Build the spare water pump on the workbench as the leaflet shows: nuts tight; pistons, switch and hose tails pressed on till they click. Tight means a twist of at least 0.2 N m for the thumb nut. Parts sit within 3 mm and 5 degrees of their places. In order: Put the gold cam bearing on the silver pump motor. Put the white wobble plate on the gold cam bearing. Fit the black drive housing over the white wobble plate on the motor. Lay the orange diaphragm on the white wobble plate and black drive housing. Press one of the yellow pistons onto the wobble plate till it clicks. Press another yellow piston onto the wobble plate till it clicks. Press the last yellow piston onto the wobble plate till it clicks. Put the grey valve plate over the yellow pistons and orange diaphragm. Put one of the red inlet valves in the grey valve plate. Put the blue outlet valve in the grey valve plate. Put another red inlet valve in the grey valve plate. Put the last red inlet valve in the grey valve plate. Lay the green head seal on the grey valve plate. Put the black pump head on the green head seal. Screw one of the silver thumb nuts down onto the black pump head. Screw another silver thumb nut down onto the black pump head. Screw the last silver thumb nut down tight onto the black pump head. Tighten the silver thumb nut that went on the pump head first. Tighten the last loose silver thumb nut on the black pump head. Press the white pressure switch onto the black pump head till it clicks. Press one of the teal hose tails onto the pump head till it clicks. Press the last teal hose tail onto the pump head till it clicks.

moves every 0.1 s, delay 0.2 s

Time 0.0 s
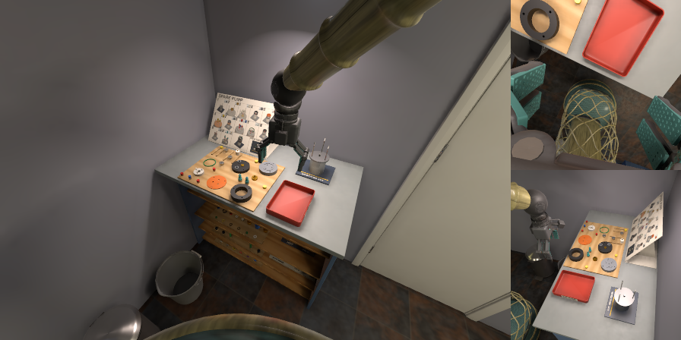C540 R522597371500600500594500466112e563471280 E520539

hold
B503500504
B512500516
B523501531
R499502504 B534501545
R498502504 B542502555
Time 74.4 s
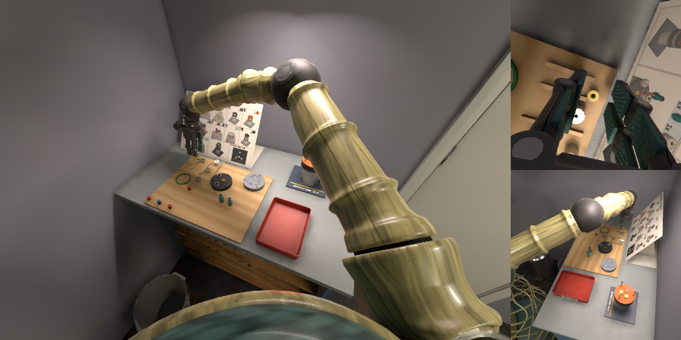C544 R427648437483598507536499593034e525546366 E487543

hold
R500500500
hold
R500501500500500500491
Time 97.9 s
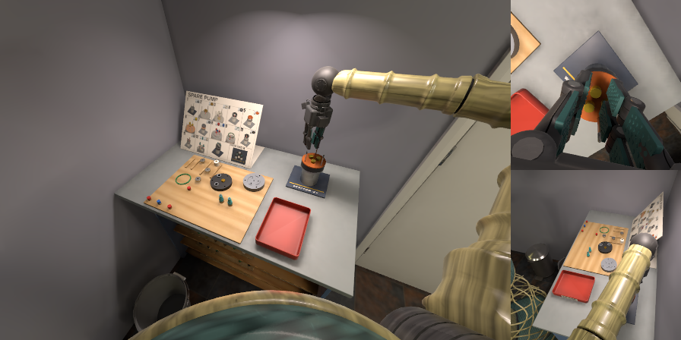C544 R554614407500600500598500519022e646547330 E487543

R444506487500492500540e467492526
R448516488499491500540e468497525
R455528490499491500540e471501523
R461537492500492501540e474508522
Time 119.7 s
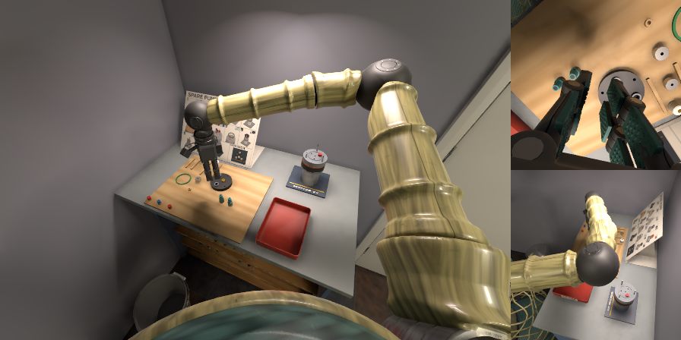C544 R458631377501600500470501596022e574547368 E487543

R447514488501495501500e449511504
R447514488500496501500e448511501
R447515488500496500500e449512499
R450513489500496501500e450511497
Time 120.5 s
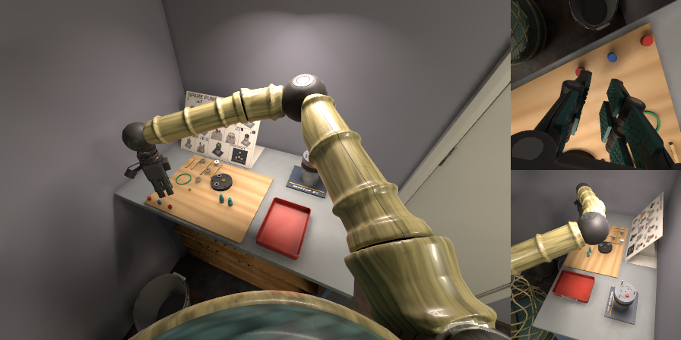C544 R413643367501600499458501591022e530556369 E487543

R487503498
R494501499
hold
R500500500
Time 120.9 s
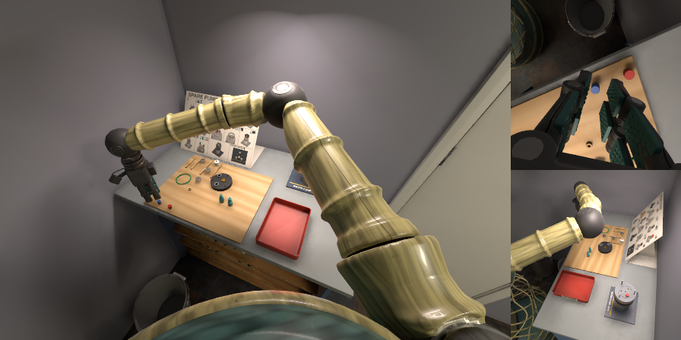C544 R403645365501600499457501590022e520559367 E487543

hold
hold
R500504500
R499509500
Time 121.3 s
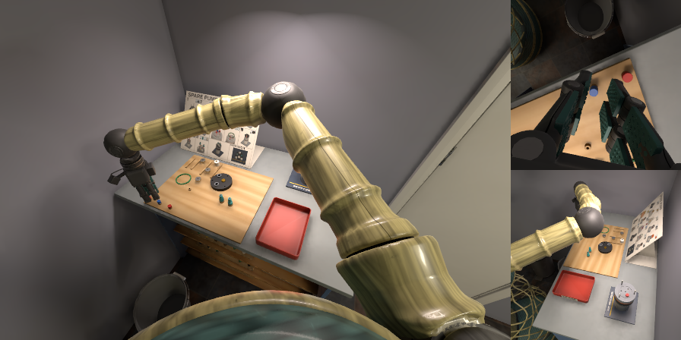C544 R402645365500600500457501590022e519559367 E487543

R499516500
R499520500e496512501
R499518499e497512501
R499512499e497507500
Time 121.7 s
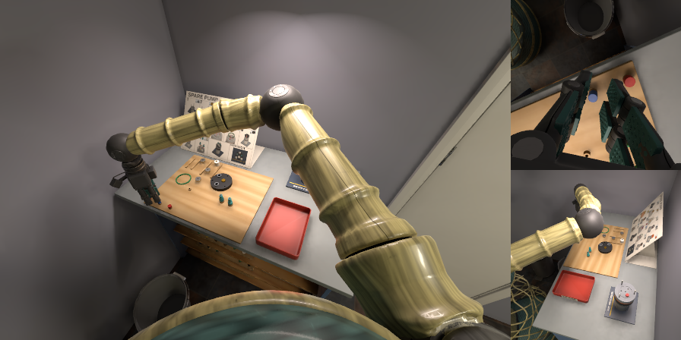C544 R402650365500600499457501590022e518560367 E487543

R500506500e499503500
Re499500500
hold
R500500500500500500486
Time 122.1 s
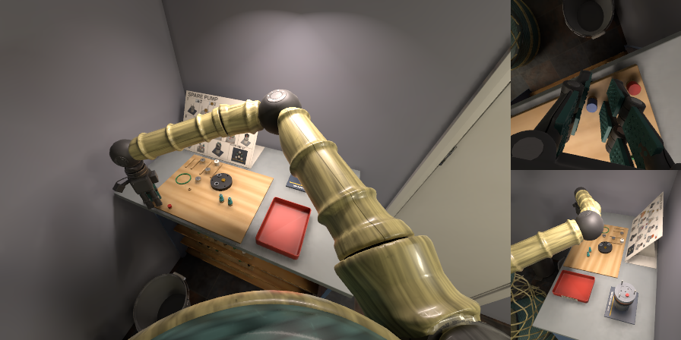C544 R402655365500600499457501590022e517564368 E487543

hold
hold
R500499499
hold
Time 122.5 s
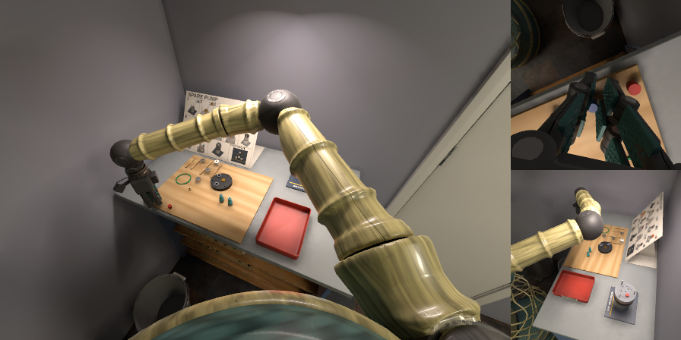C544 R402655365500600499457501590012e517564368 E487543

hold
R500500500
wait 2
R500494500
R500485500e502494500
R502472500e506488500
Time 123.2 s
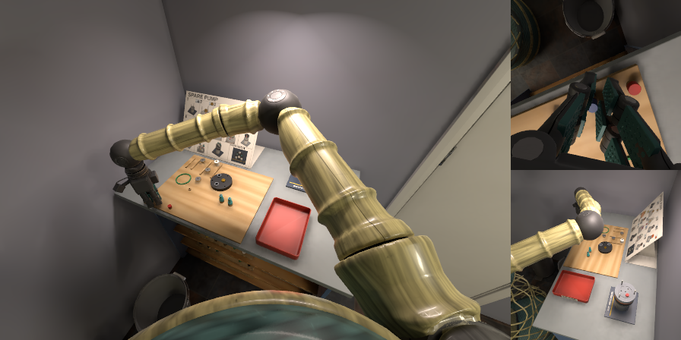C544 R402655365500600499457501590012e517564368 E487543

R508464501e511480500
R525463506e528477503
R543469509500501500500e544480506
R555477512500502500500e553483506
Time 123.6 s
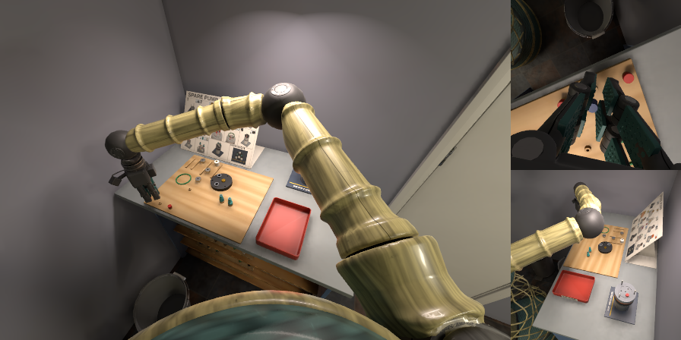C544 R403645365500600500457500590012e520558367 E487543

R559483513499503499500e559487505
R559486513499503499500e557489502
R558486513499502499500e558489499
R559486512499503499500e558491497
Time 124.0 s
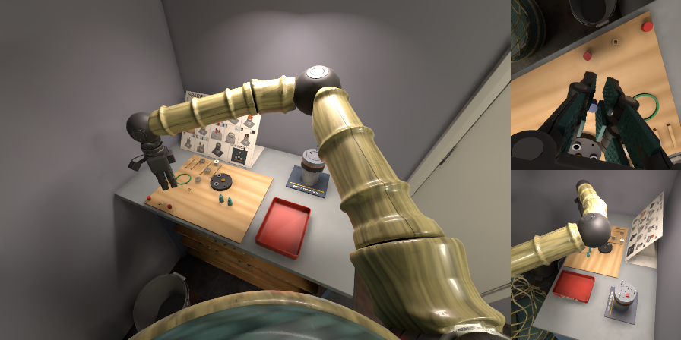C544 R424633370499600500459499591012e542550370 E487543

R560485513500503499500e559492494
R559486513500503499500e556495492
R559486513499503499500e557495489
R559486513499504499500e557495486
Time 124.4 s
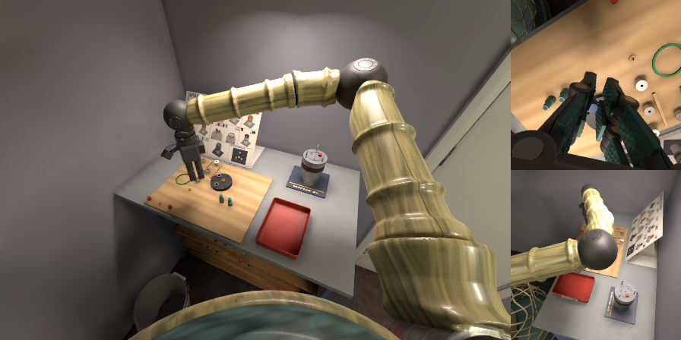C544 R450627376500600500463500593012e568546368 E487543

R559487513500504499500e555498484
R559486513500503499500e554498481
R559485513500503499500e553498479
R560486513499504499500e552500477
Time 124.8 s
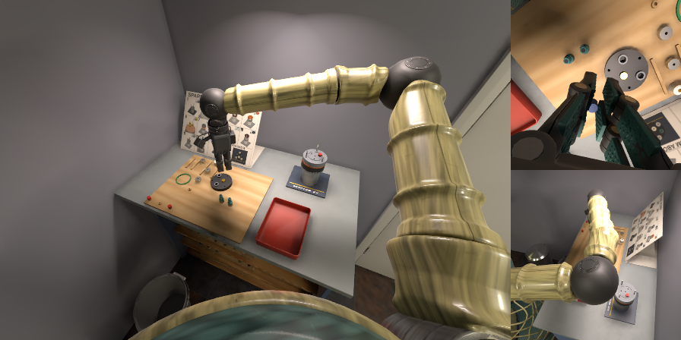C544 R475621381500600500468500595012e593544363 E487543

R559486513499504499500e551502475
R559487513500503499500e548504474
R559486513500503499500e545505473
R559486513500503499500e542505472
